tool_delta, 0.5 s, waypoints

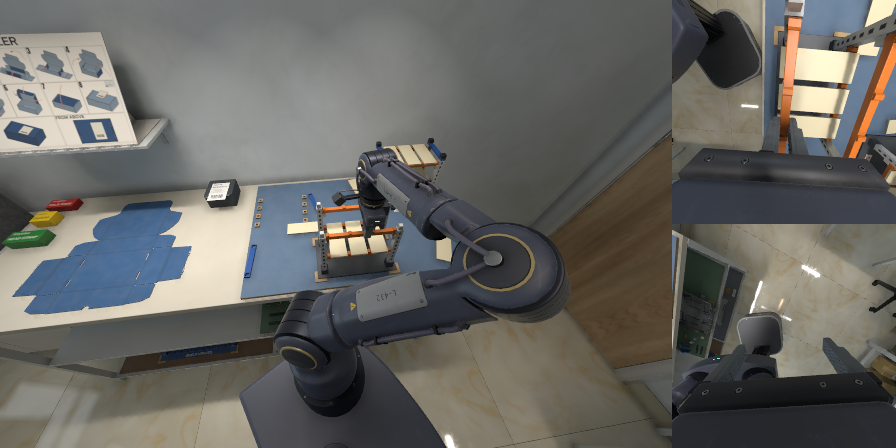R 512 329 -61, 0 100 0, 61 0 -80, 110. L 89 505 413, -1 100 0, -12 0 99, 11. Base. Head 53 49. Camera 725, 0 75 66, 100 0 0

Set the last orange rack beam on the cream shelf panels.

R500500500 L500500512500500500489 E499500
